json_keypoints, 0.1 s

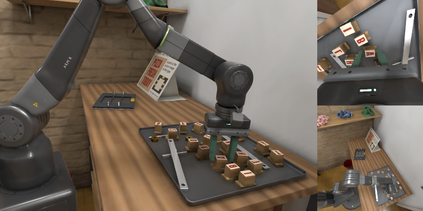R 530 -311 48, 0 0 -100, -85 53 0, 42. Base. Camera 78 -677 365, 51 80 -31, 85 -52 5
{"arm": {"points": [530.4, -310.5, 167.7, 556.2, -327.0, 47.7, 503.7, -294.5, 47.8]}, "base": [0.0, 0.0, 0.000]}

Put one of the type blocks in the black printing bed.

{"arm": {"points": [529.9, -309.2, 156.7, 555.7, -326.5, 36.8, 503.3, -293.9, 36.7]}}
